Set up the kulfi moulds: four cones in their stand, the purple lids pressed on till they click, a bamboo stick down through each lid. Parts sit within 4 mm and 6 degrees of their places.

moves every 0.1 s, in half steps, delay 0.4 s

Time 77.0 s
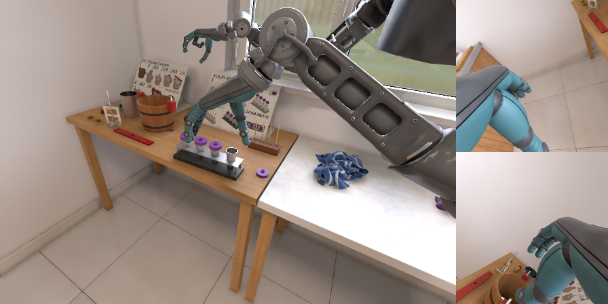C533 R470540498452588508414452517060t515509624i524584626m506584625r490540566e596545500 L498557358500600500598499481096t515512623i521394624m504394625r487393622e593543301

hold
hold
hold
hold
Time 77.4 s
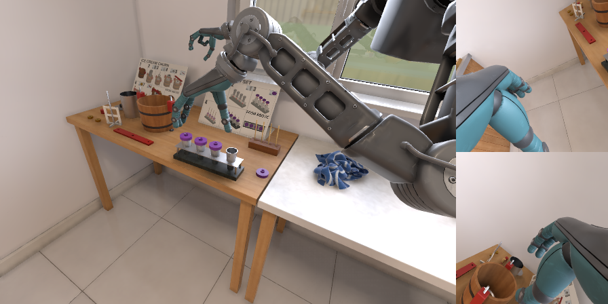C533 R473540511453588512415452522060t515509624i524584626m506584625r490540566e599545505 L491557369501600500597499474096t515512623i521394624m504394625r487393622e578543308

hold
hold
hold
Li501500500r500508501
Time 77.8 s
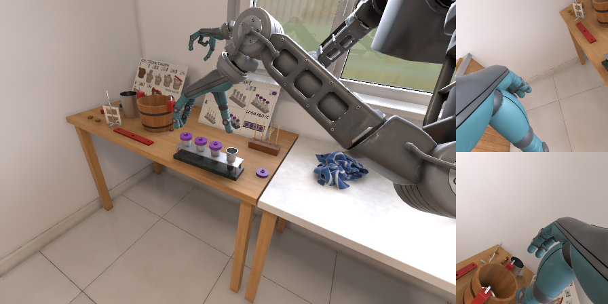C533 R473540510453588512415452522060t515509624i524584626m506584625r490540566e599545505 L492557368500600500597500474096t515512623i521394624m504394625r487393622e579543307

Li502500500m501500500r500538496
Li502500500m502500500r502563471
Lr502554450
Lr503528454
Lr501505473
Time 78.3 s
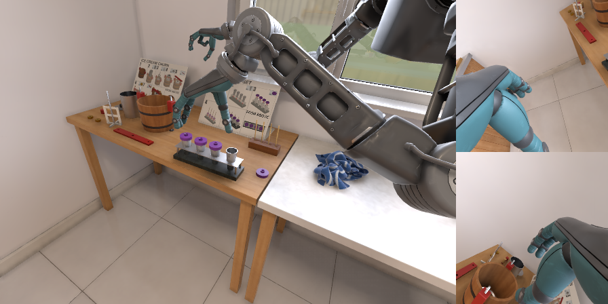C533 R473540510453588512415452522060t515509624i524584626m506584625r490540566e599545505 L492557368500600500597500474096t515512623i522395624m504394625r487398622e579543307

hold
Lr500499495
R500498500
R503492503
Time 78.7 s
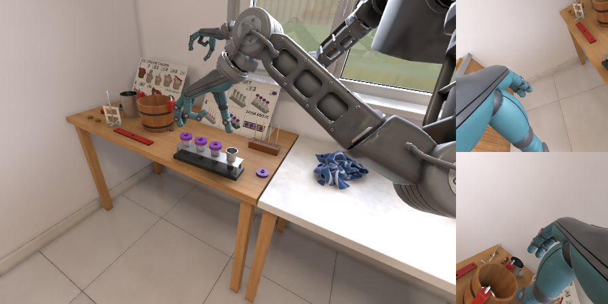C533 R473540510453588512415452522060t515509624i524584626m506584625r490540566e599545505 L492557368500600500597500474096t515512623i523394624m506394625r490461573e579543307

R509482509501502503500e508494520
R518470515503504505500e517488537
R528458518502504507500e523482550
R537448516501504509500e529476558
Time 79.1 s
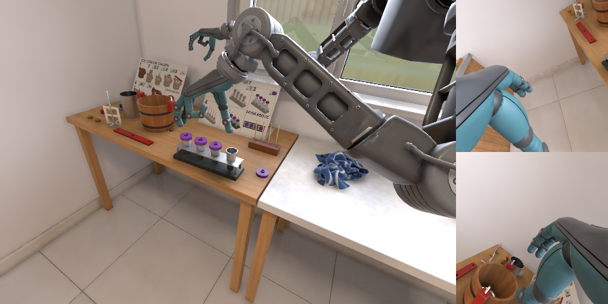C533 R473540510453588512415452522060t515509624i524584626m506584625r490540566e599545505 L492557368500600500597500474096t515512623i523394624m506394625r490460566e579543307

R542444514503504509500e535470566
R550444508504504508500e539462572
R554446501504502508500e542454575
R561452495502502507500e547446575
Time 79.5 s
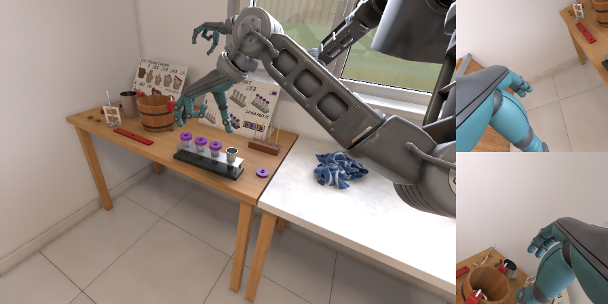C533 R477532513450586514418448524060t515509624i524584626m506584625r490540566e602542512 L492557368500600500597500474096t515512623i523394624m506394625r490460566e579543307

R563460489501500504500e551442570
R565470484501500503500e549438563
R501500504500500500500 L504502508
hold
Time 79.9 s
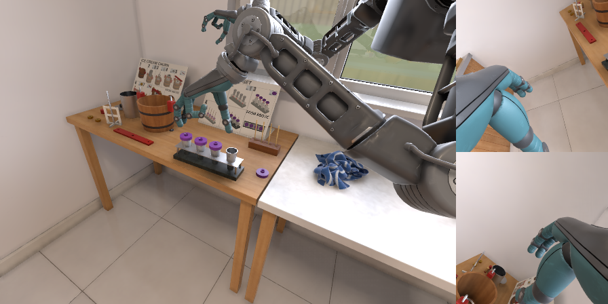C533 R487521515445582518422442524060t515509624i524584626m506584625r490540566e610535526 L492558368500600500597500474096t515512623i523394624m506394625r490460566e579543307

hold
hold
hold
hold
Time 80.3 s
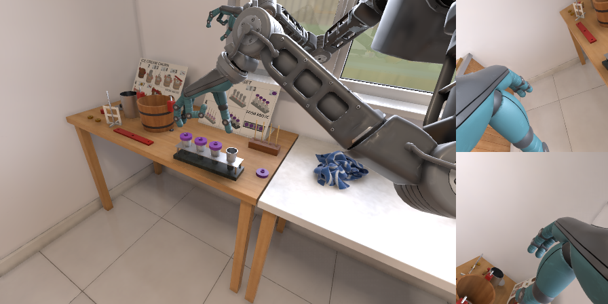C533 R491518513444581517423441524060t515509624i524584626m507584625r490540566e614530532 L492557368500600500597500474096t515512623i523394624m506394625r490460566e579543307

Re499510491
Re497516484
Re496520480
hold
R500500500
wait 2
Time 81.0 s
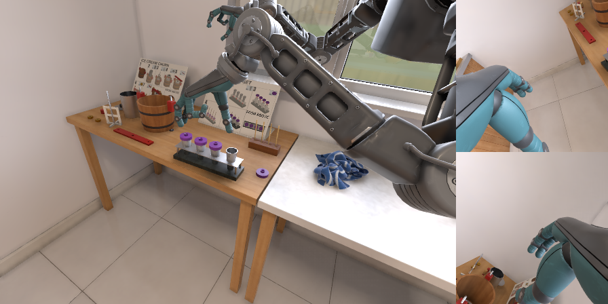C533 R491518514444581517423441524060t515509624i524584626m507584625r490540566e614532530 L492558369501600500597499474096t515512623i523394624m506394625r490460566e579543307

hold
Re497516482
Re492536460
Re489546444
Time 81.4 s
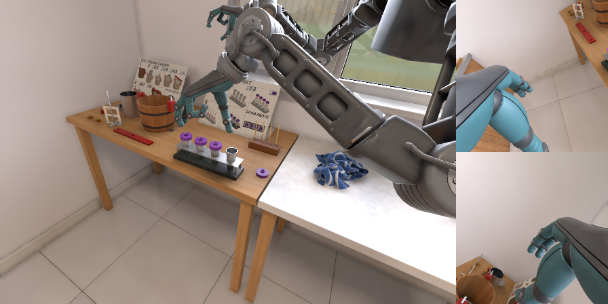C533 R491518513444581517423441524060t515509624i524584626m507584625r490540566e613533529 L492558369500600500597500474096t515512623i523394624m506394625r490460566e579543307

Re487546439
Re486542436
Re485540432
R500500500e484534429
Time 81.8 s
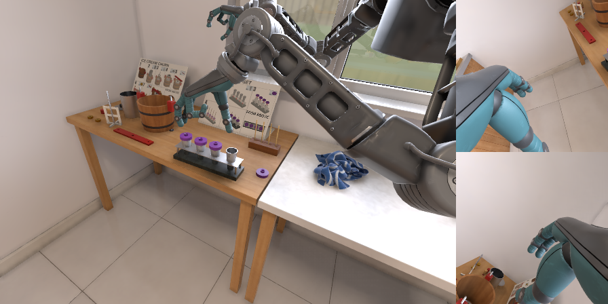C533 R491518513444581517423441524060t515509624i524584626m507584625r490540566e613537525 L492558369500600500597500474096t515512623i523394624m506394625r490460566e579543307

Re485526438
hold
hold
hold
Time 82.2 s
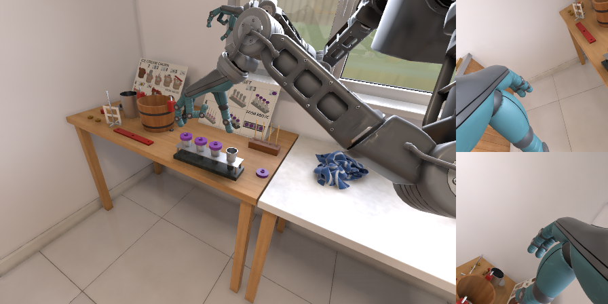C533 R491518513444581517423441524060t515509624i524584626m507584625r490540566e610546512 L492558369500600500597500474096t515512623i523394624m506394625r490460566e579543307

R500500500
hold
L504506506500502500500t500492501i500511501m500508500
L516522520500508500500t500488501i500515501m500512500
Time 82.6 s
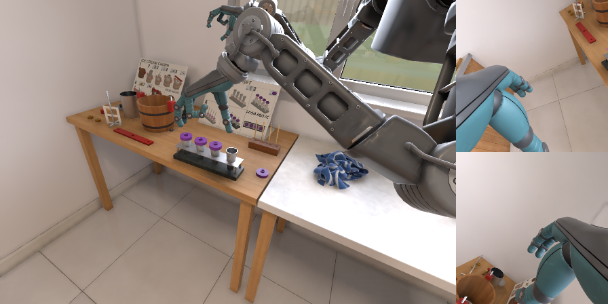C533 R491518513444581517423441524060t515509624i524584626m507584625r490540566e608549504 L492558369500600500597500474096t515512623i523394624m506394625r490460566e579543307

L533540539500516500500t500487501m500512500
L547558554500522500500t500495500i501504500m500505500
L556568561500524500500t500496500i501501500m500505500
L558570566502526501500t500493500i500504500
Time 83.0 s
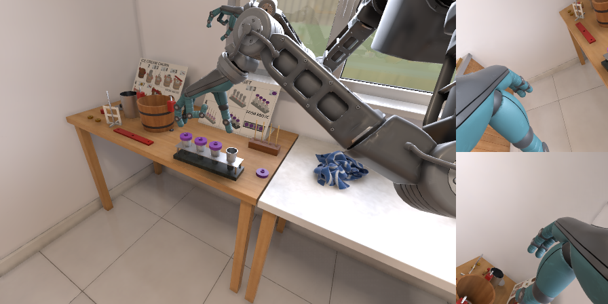C533 R491518513444581517423441524060t515509624i524584626m507584625r490540566e608549504 L492558369500600500597500474096t515511624i523397625m506396625r490460566e579543307

L558570566502526501500t500498500i500501500m500501500
L556572565500526500500m500501500
L556572565500526500500t500502500
L558570568500526500500
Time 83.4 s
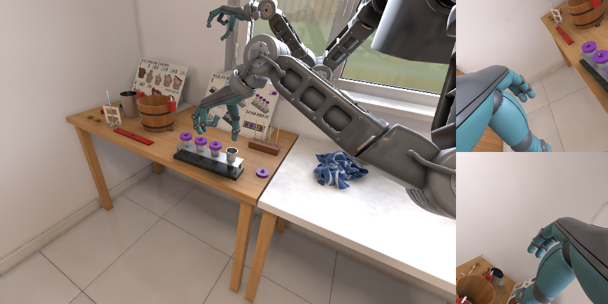C533 R491518513444581517423441524060t515509624i524584626m507584625r490540566e608549504 L501569379500600499592499461076t515499624i524409625m506407625r490460566e585545308

L558570566501526498500
L558570566502526501500
L556570565502526501500
L558570566500526500500
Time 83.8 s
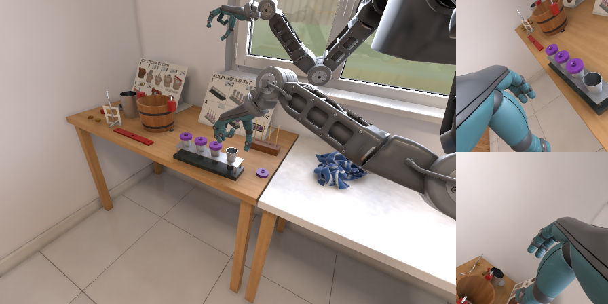C533 R491518513444581517423441524060t515509624i524584626m507584625r490540566e608549504 L513584393500600500583500444072t515497624i524410625m506409625r490460566e591548310

L556570565500526500500
L556570565500524500500
L558572566503524499500
L556572565503526499500
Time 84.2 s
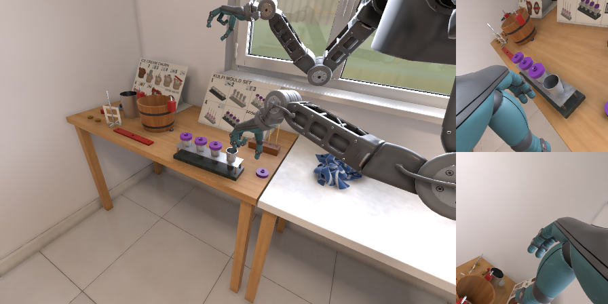C533 R491518513444581517423441524060t515509624i524584626m507584625r490540566e608549504 L526598406500600500571500429072t515497624i524410625m506409625r490460566e594551315

L551572557500524500500
L538566544500518500500
L528552530500512500500
L512528515
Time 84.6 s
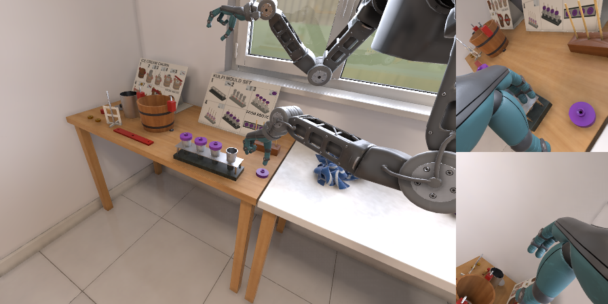C533 R491518513444581517423441524060t515509624i524584626m507584625r490540566e608549504 L538613420500600500557500418072t515497624i524410625m506410625r490460566e595554322

hold
hold
hold
hold
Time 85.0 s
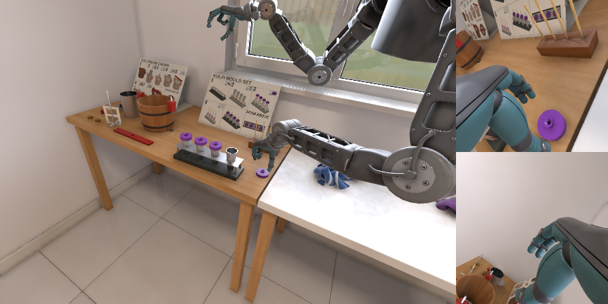C533 R491518513444581517423441524060t515509624i524584626m507584625r490540566e608549504 L546627430500600500545500411072t515497624i524410625m506410625r490460566e594556329

L500522500t500499500
L500542500502500501500t500486500i499506500m500506499r500500499
L500550500t500496500i500504500m500504500r500500501
L500544500t501483499i499509500m500509499r500500499
L500528500t500504500i501500500m501500501r500500501
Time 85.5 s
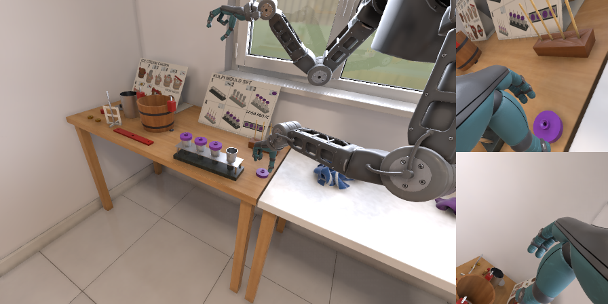C533 R491518513444581517423441524060t515509624i524584626m507584625r490540566e608549504 L547628430500600500544500410072t515497624i524410625m506410625r490460566e594557330

Li500498500
hold
Lt500506500m500499500
Lt500497500i500504500m500505500
